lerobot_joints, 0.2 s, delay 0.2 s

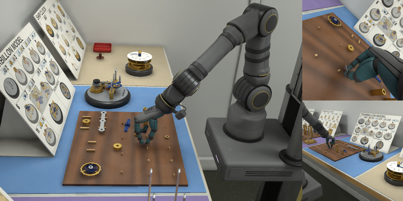R joints -15 2 17 123 -43 29 74, 437 183 880, 1 8 -100, 99 -13 0, 1, tips 12 28 104, 14 47 106, 5 37 58. Torso joints 435. Base. Camera 509 1034 1477, -9 -88 -47, -100 6 6
{"j1.pos": -14.5, "j2.pos": 1.7, "j3.pos": 17.5, "j4.pos": 123.3, "j5.pos": -43.1, "j6.pos": 29.3, "j7.pos": 74.1, "grip.pos": 1, "thumb_x.pos": 12.4, "thumb_y.pos": 28.5, "thumb_z.pos": 104.2, "index_x.pos": 13.9, "index_y.pos": 46.5, "index_z.pos": 105.7, "middle_x.pos": 5.4, "middle_y.pos": 36.6, "middle_z.pos": 58.1, "t1.pos": 435.0, "forward.pos": 0.0, "left.pos": 0.0, "turn_left.pos": 0.0}

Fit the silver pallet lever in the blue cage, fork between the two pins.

{"j1.pos": -11.0, "j2.pos": -5.4, "j3.pos": 13.5, "j4.pos": 117.3, "j5.pos": -30.7, "j6.pos": 40.7, "j7.pos": 63.4, "grip.pos": 0, "thumb_x.pos": 12.8, "thumb_y.pos": 32.7, "thumb_z.pos": 103.0, "index_x.pos": 14.5, "index_y.pos": 42.1, "index_z.pos": 104.0, "middle_x.pos": 5.4, "middle_y.pos": 36.6, "middle_z.pos": 58.7, "t1.pos": 435.0, "forward.pos": -0.1, "left.pos": -0.1, "turn_left.pos": 0.0}
